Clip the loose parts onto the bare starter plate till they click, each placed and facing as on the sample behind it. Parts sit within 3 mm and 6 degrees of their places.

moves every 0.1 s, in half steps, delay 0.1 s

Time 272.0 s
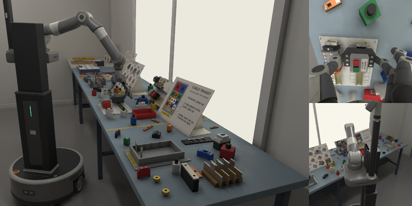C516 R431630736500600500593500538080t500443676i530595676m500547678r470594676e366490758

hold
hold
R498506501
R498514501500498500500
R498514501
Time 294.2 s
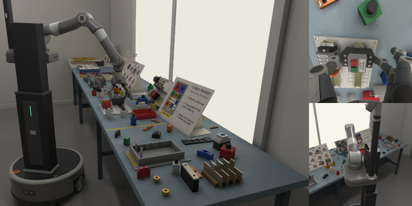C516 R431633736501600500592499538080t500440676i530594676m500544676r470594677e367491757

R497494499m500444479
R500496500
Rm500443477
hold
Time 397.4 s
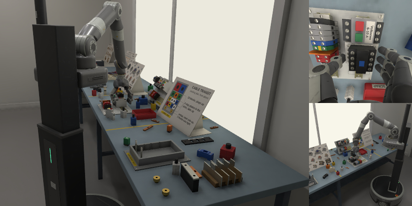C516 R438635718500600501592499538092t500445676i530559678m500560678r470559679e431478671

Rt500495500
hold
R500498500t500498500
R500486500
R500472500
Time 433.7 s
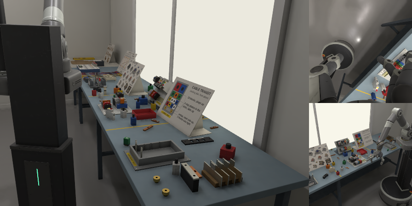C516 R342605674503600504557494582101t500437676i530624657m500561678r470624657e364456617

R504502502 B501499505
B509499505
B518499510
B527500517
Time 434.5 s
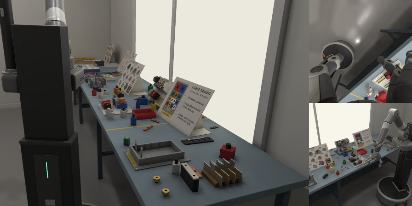C516 R331605691503600505549495587101t500437676i530624657m500561678r470624657e358456638

B560502534
B563502538
B566502538
B568503539
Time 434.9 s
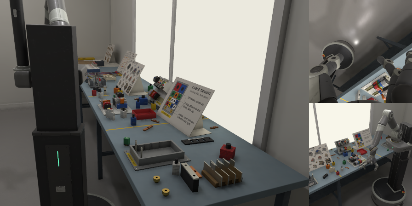C516 R313605716502600505538495592101t500437676i530624657m500561678r470624657e348456663

B569503540
B568503538
B565503536
B562502534
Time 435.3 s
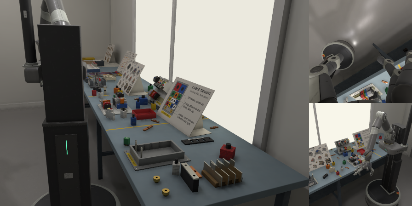C516 R295605735502600505528495596101t500437676i530624657m500561678r470624657e334456688

B558502530
B553502529
B548502526
B541501521
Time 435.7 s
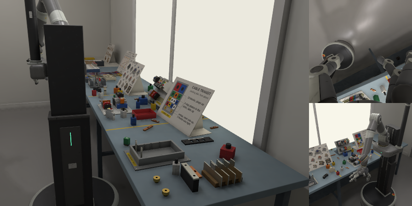C516 R276605751501600505518495598101t500437676i530624657m500561678r470624657e320456707

B532501516
R504498499 B524501513
R503498498 B516501509
B507501503
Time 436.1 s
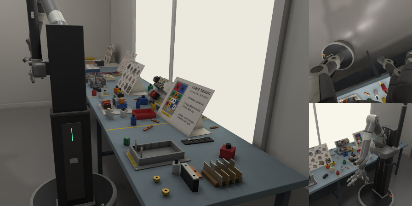C516 R269605757501600505515495599101t500437676i530624657m500561678r470624657e314456716

hold
hold
hold
hold
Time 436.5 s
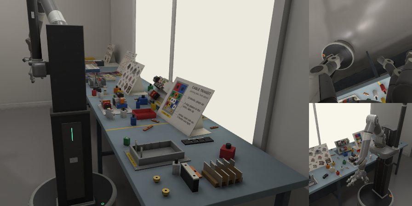C516 R269605757501600505515495599101t500437676i530624657m500561678r470624657e314456716

hold
hold
R520500508 B500500500
R542500520500498500500
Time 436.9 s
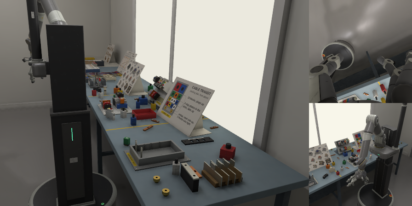C516 R272605758501600505515495599101t500437676i530624657m500561678r470624657e315456717

R571500534500496500500
R593500543498496501500
R606500549498494501500
R614498553498492501500
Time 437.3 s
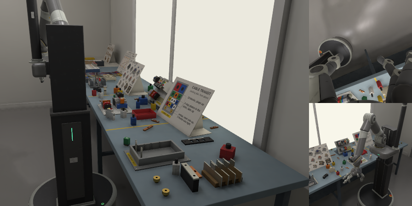C516 R293605768500600505510495599101t500437676i530624657m500561678r470624657e326454722

R614498553497492499500
R614500550499492498500
R615502552499492498500
R614500553499492498500
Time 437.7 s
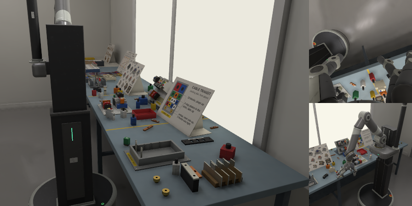C516 R316605778500600503504497600101t500437676i530624657m500561678r470624657e342454728

R614500553498492501500
R614500553498490501500e581512522
R615500552499490498500e577516520
R614500553499490498500
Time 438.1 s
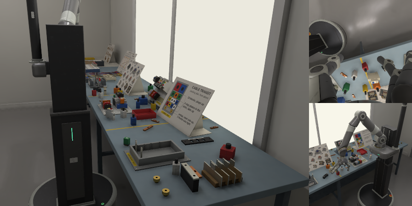C516 R341605790500600502497498600101t500437676i530624657m500561678r470624657e359456733

R614498553500492500500
R614500553500492500500
R614500553499492498500
R614502553499492498500
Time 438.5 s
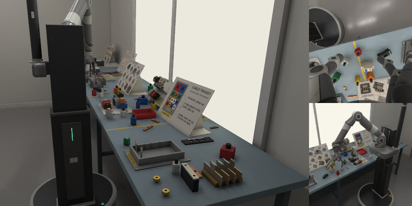C516 R367605802500600501490499599101t500437676i530624657m500561678r470624657e374462736

R613506551500494500500
R608516548500494500500
R582544538
R551572526501498497500
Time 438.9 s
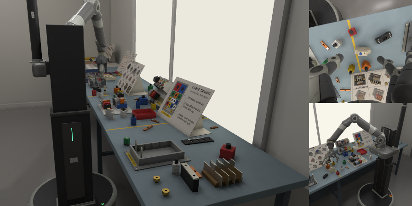C516 R390610812499600500485500599101t500437676i530625657m500561678r470624657e386473741

R522568511501498497500
R505548504
R497524499
hold
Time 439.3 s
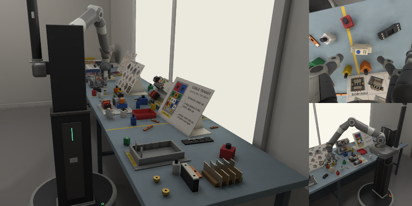C516 R393621814500600499484501599101t500437676i530625657m500561678r470624657e388481746

hold
hold
hold
R494516502501496502500
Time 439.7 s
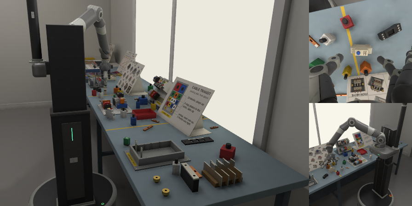C516 R392621814500600500484500599101t500437676i530625657m500561678r470624657e388481746

R489534502501494502500
R491546501500496500500
R494548502
R497544499
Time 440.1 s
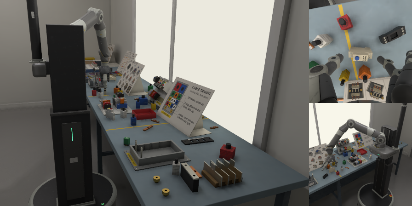C516 R391630814500600500481500598101t500437676i530625657m500561678r470624657e388487749

R500534500
R500520500e509516503
Re509506499
hold
